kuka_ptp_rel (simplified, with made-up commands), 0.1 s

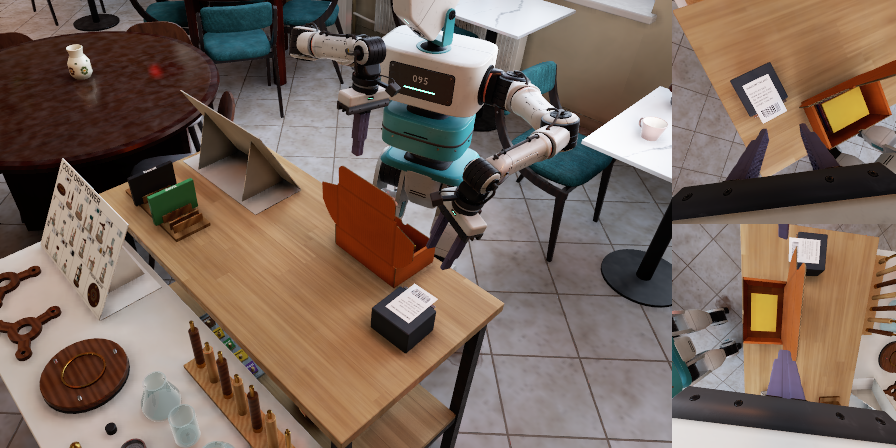R joints 114 9 -85 74 105 -104 -1, 485 -19 1143, 11 -3 -99, 92 -39 11, 0. L joints 103 40 -102 63 113 -85 -13, 587 269 995, 2 -23 -97, -56 -81 18, 58. Torso joints 363. Base. Camera 1595 566 1943, -66 -39 -64, -51 86 1

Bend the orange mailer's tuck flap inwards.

R: PTP_REL {A1 -0.56, A2 -3.91, A3 -0.85, A4 -6.30, A5 -1.02, A6 0.38, A7 -3.30}
L: PTP_REL {A1 -0.43, A2 -1.89, A3 0.12, A4 -2.89, A5 0.20, A6 -0.28, A7 -0.94}
